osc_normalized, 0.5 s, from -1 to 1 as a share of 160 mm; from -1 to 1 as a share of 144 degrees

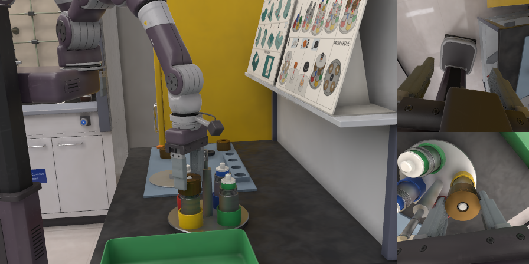R -184 -585 123, 0 1 -100, -95 30 0, 52. L 412 4 232, 0 0 -100, 0 -100 0, 94. Base. Camera -1024 -873 442, 93 29 -23, 29 -96 -4

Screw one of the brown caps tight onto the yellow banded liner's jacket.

[-0.001, 0.001, -0.005, 0.001, 0.000, 0.017, -0.43, 0.000, 0.002, 0.000, 0.000, 0.000, 0.000, -1.00, 0.000, 0.000, 0.000]
